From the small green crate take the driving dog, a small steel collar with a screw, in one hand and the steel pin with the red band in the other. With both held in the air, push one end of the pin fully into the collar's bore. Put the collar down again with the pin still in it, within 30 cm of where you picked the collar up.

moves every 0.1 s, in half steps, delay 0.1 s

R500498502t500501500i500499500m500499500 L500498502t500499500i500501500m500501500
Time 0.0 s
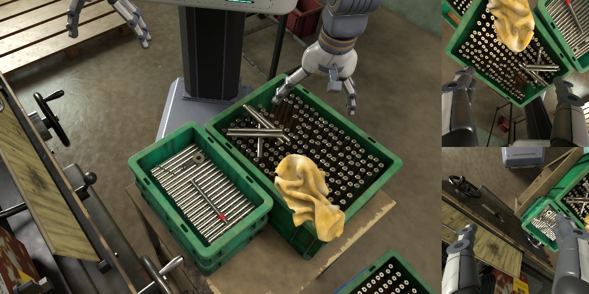C556 R447614392500600500599500488126t500425646i512574647m488574647e448563415 L552634368501600499401501511126t500575645i512426647m488426647e548580393

R509510496500504500500t500509500i500491500m500491500 L499498504500506500500t500491500i500509500m500509500
R525528487500512500500t500512500i500488500m500488500 L499502506498516498500t500488500i500512500m500512500
R544550474500522500500t500511500i500489500m500489500 L497506505497524495500t500489500i500511500m500511500
R558568463500528500500t500508499i500490499m500490499 L496508507497532493500t500492500i500511500m500511500
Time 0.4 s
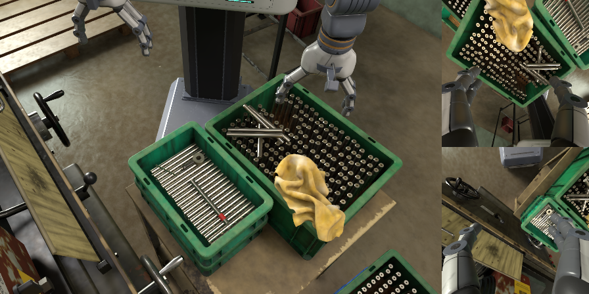C556 R450619390500600500598500482112t500435646i512564647m488564647e450566414 L551635369502600499402502518113t500565646i512436647m488436647e548580393

R566576458498532500500t500507500i500489500m500489500 L496508507497536493500t500493500i500511500m500511500
R568578457498534500500t500506500i500489500m500489500 L494510509497538493500t500494500i500511500m500511500
R566578458498534500500t500506500i500488500m500488500 L494510509498538491500t500494500i500511500m500511500
R563576460498532500500t500507500i500489500m500489500 L496508507498538491500t500494500i500511500m500511500
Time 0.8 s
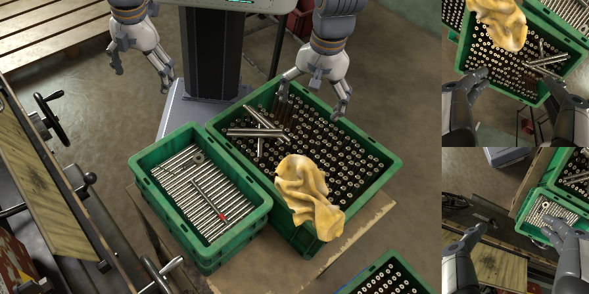C556 R464635381500600500592501460091t500443646i512551647m488551647e461578406 L551637370506600496410507542092t500557646i512448647m488448647e545582396

R560570463498530500500t500508500i500489500m500489500 L496508507498538491500t500493500i500511500m500511500
R558566465498528498500t500508500i500488500m500488500 L496508509498538491500t500492500i500511500m500511500
R556564466498528498500t500509500i500495500m500495500 L496508509500538492500t500491500i500512500m500512500
R554564466500528500500t500509500i500495500m500495500 L496506509500538492500t500491500i500511500m500511500
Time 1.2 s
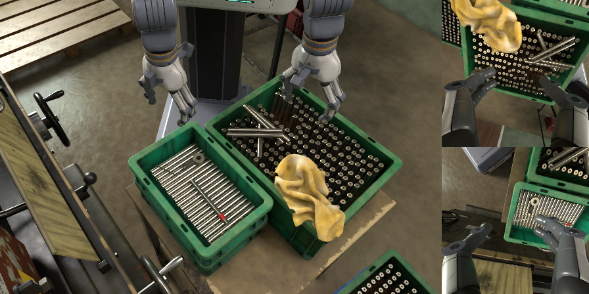C556 R477652372500600500579500439067t500453646i512537647m488537647e474594396 L550640371511599492428513568068t500548646i512463647m488463647e541585400

R556564466500526500500t500509500i500497500m500497500 L496506507500536492500t500491500i500505500m500505500
R554564464498526500500t500509500 L496506509500536492500t500491500i500504500m500504500
R549556471498524500500t500508499i500492499m500492499 L496506509502538490500t500489500
R537542479498518500500t500503500i500499500m500499500 L496506509502538490500t500496499i500506499m500506499
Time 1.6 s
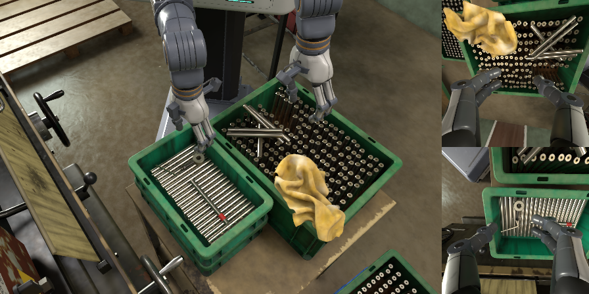C556 R488665364499600501567501426053t500464646i512534647m488534647e484605389 L549642372515598489449517584050t500537646i512469647m488469647e539587404

R521524488498512498500t500508499i500494499m500494499 L496506507500536490500t500487497i500512497m500512497
R509508496t500500501i500502500m500502500 L494504509500536490500t500496499i500502499m500502499
Rt500499500i500502500m500502500 L496504509502538488500t500498500i500496500m500496500
L496504509502536488500t500503501
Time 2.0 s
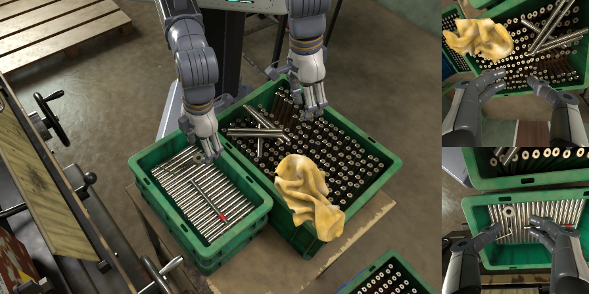C556 R491669362500600500563500422046t500467646i512531646m488531646e486608387 L549643373519597486471519594036t500528644i512476645m488476645e537589406

L496504507502530490500i500496501m500496501
L497502505501524494500
L499500504501516496500
hold
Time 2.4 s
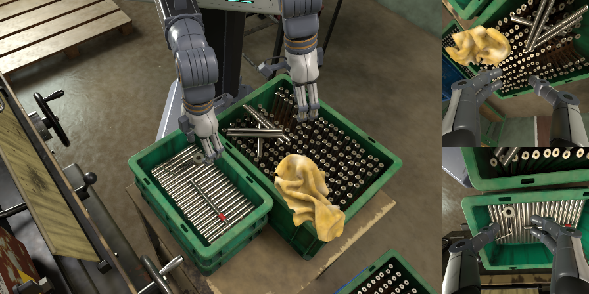C556 R491669363500600500563500422051t500465646i512533646m488533646e486608387 L548644374521596484492518598044t500531645i512470646m488470646e535591409

hold
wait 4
R497494504 L499494504
L499494506
hold
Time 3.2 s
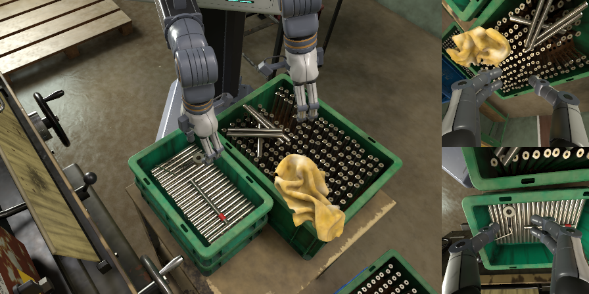C556 R491668363500600500563500422051t500465646i512533646m488533646e485608387 L548644375522596483493519598044t500531645i512470646m488470646e535590410

hold
hold
R500514508
R502534513
R502546513
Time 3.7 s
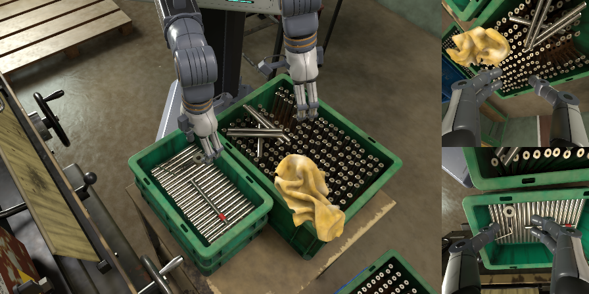C556 R491670363500600500563500422051t500465646i512533646m488533646e486611388 L548644375522596483493519598044t500531645i512470646m488470646e535591410

R502546509500502502500
R501544506
R499542504500500500500
R498534502
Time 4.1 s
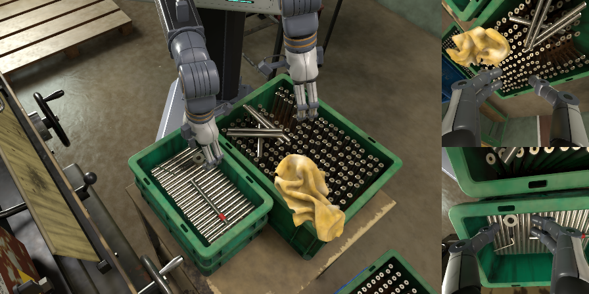C556 R492680365499600500562500422051t500465646i512533646m488533646e486619389 L548644375522596483493518598044t500531645i512470646m488470646e535591410

R500526502
R500512502
hold
hold
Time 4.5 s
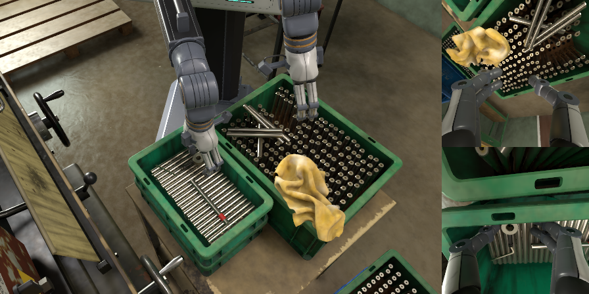C556 R491685365500600500562500422051t500465646i512533646m488533646e486622389 L548644375522596483493518598044t500531645i512470646m488470646e535591410

Rt500504500i500496500m500496500
Rt500512500i500488500m500488500
Rt500512500
Rt500505500i500488500m500488500
Rt500501500i500499500m500499500
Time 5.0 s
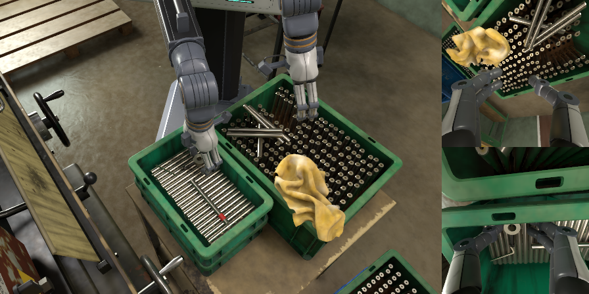C556 R491685365500600500562500422034t500473646i512525647m488525647e486622389 L548644375522596483493518598044t500531645i512470646m488470646e535591410

Rt500510497i500494498m500494498
Rt500522492i500486495m500486495
Rt500503500i500497500m500497500
Rt500502500i500498500m500497500
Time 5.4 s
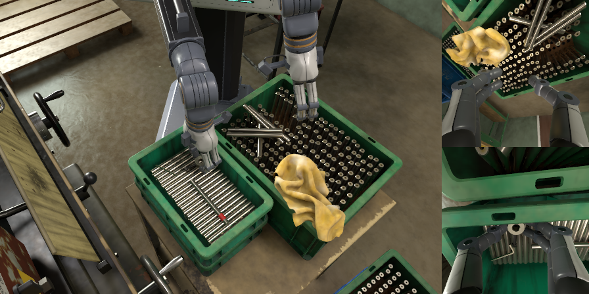C556 R491685365500600500562500422021t500481644i512519645m488519646e486622389 L548644375522596483493518598044t500531645i512470646m488470646e535591410

Rt500514494i500489496m500488496
R500498502t500527486i500479491m500479491
Rt500529485i500478490m500477490
Ri500477491m500476490
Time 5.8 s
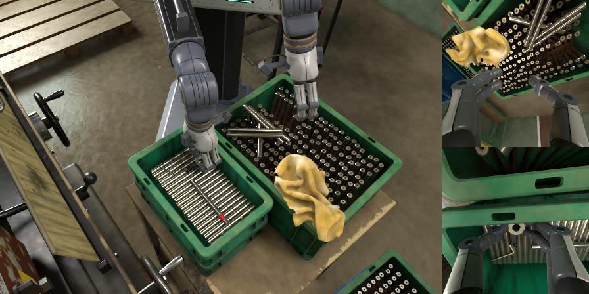C556 R491685365500600500562500422019t500482644i512518645m488518646e486622389 L548644375522596483493518598044t500531645i512470646m488470646e535591410

hold
hold
R500472500 L497498504501508496500
R498448500 L497500504501518494500
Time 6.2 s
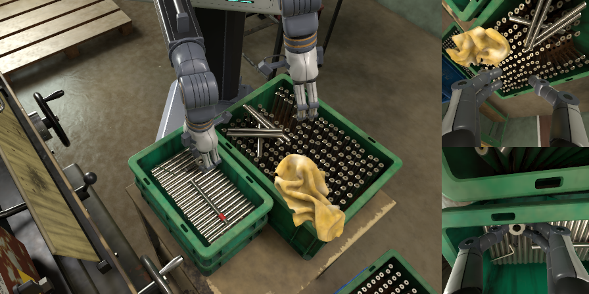C556 R491685365500600500562500422019t500482644i512518646m488518646e486622389 L548644375522596483493518598044t500531645i512470646m488470646e535591410

R498430500 L497504505504528491500
R498430502500502500500 L499504506504532489500
R499444506500512500500 L498504508504534489500
R500464510500524500500 L496504507504536489500
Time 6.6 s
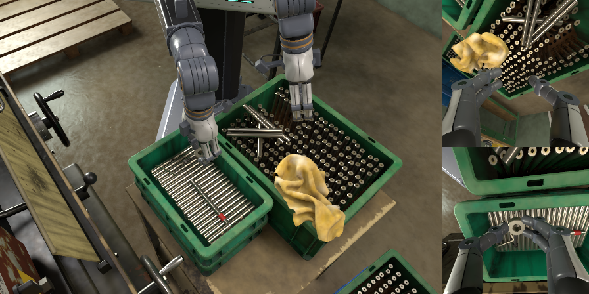C556 R491672364500600500561500421019t500482644i512518646m488518646e486610389 L548645375525595481514515598044t500531645i512470646m488470646e533592412

R500476512500534500500 L496502509505536487500
R501480515500538500500 L496502509503536486500
R501482516500540500500 L496502509505534487500
R501484516500540500500 L496502507505534487500
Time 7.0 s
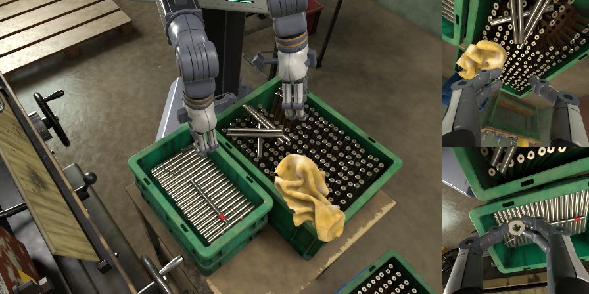C556 R491668367500600500541500409019t500482644i512518646m488518646e486607392 L547646376528593477540510591044t500531645i512470646m488470646e530594416

R501484516500540500500 L498500508505534487500
R501484516500538500500 L498502510505536487500
R500486518500538500500 L496500509505534485500
R500490518500540500500 L496500507507532485500
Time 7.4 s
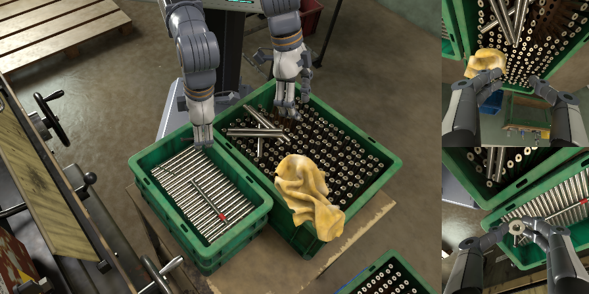C556 R492665369500600500517500401019t500482644i512518646m488518646e486605394 L547647377531591474559503580044t500531645i512470646m488470646e529596418

R501494516500540500500 L497500505504526489500
R500496512500540500500 L499500506504520493500
R500498512500538500500
R500498512500538500500
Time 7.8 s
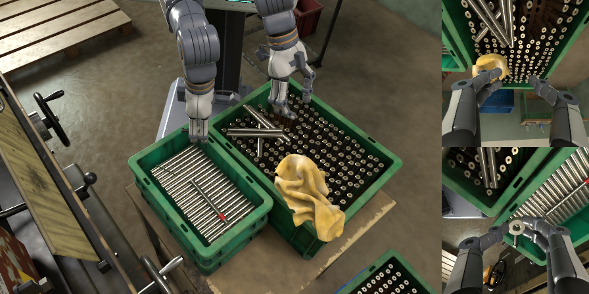C556 R492665372500600500489500401019t500482644i512518646m488518646e486605397 L547647378533590471573494568044t500531645i512470646m488470646e528597421

R502500513500538500500 L500496502
R500500512500540500500
R500502512500540500500
R499502514500540500500
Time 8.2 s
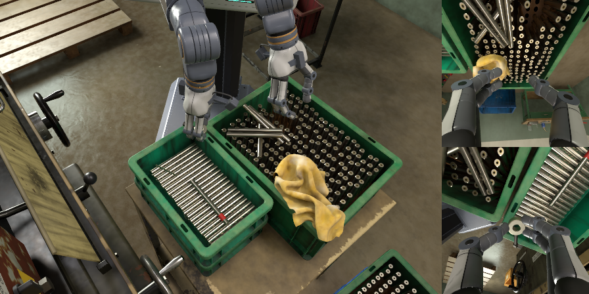C556 R492665375500600500458500409019t500482644i512518646m488518646e486605399 L547647378534590471574494567044t500531645i512470646m488470646e528597421

R501502515500538500500
R500502512500538500500
R500502512500538500500
R500502512500536500500
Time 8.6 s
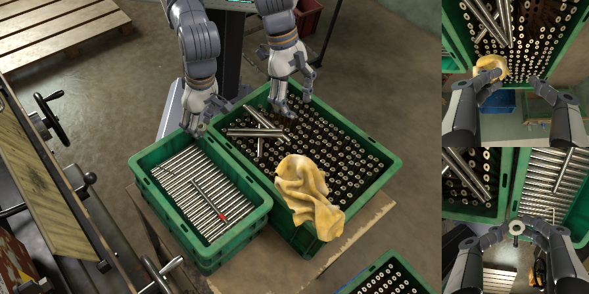C556 R492666377500600501435500424019t500482644i512518646m488518646e486606401 L547647378534590471574494567044t500531645i512470646m488470646e528597421

R500500510500526500500t500527487i500477490
R499500506500516500500
R499498504
hold
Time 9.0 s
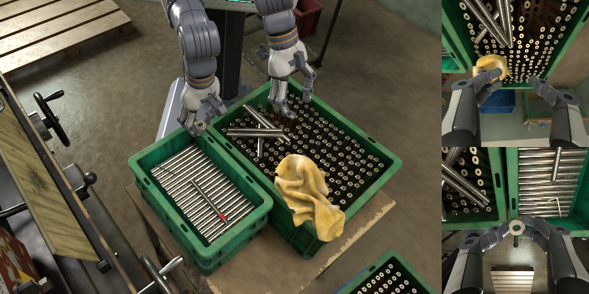C556 R492667378500600501423500436019t500482644i512518646m488518646e485607402 L547647378534590471574494567044t500531645i512470646m488470646e528597421

hold
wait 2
R502506500
R504516501
R504520501
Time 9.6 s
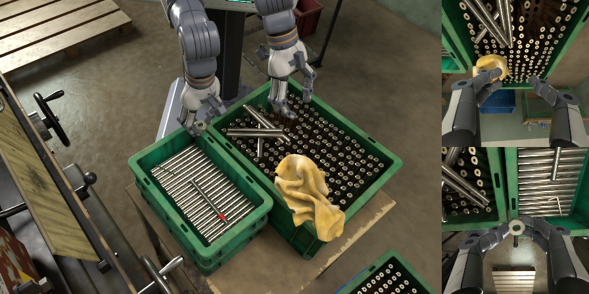C556 R492668378500600501423500436019t500482644i512518646m488518646e486607402 L547647378534590471574494567044t500531645i512470646m488470646e528597421

R502514500
R500506502
hold
hold
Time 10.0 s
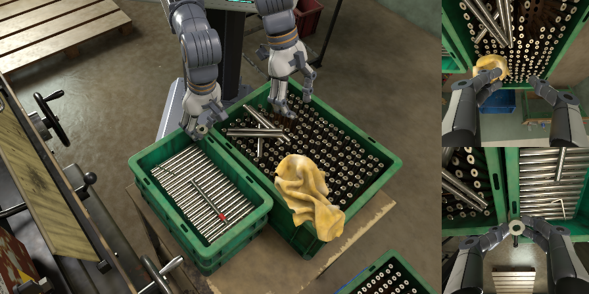C556 R493671378500600501423500436019t500482644i512518646m488518646e486610402 L547647378534590471574494567044t500531645i512470646m488470646e528597421

hold
Rt500514495i500488496m500487496
Rt500501500i500499500m500499500
Rt500499500i500501500m500501500
Rt500498500i500503500m500503500
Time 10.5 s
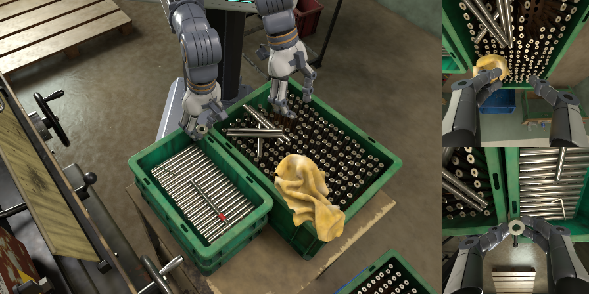C556 R492671378500600501423500436020t500481644i512518646m488519646e486610402 L547647378534590471574494567044t500531645i512470646m488470646e528597421

Rt500497499i500504500m500504500
Rt500492500i500509500m500509500
Rt500490500i500509500m500509500
Rt500493501
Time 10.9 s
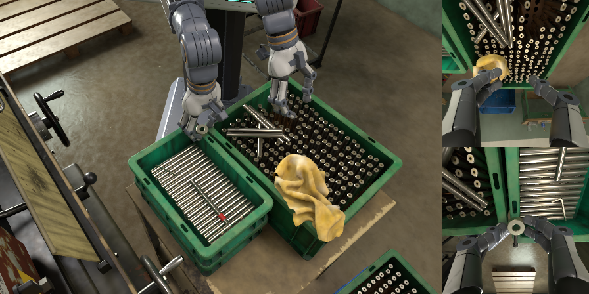C556 R492671378500600501423500436033t500475644i512524646m488525646e486610402 L547647378534590471574494567044t500531645i512470646m488470646e528597421

hold
hold
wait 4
R500484502
R500462502
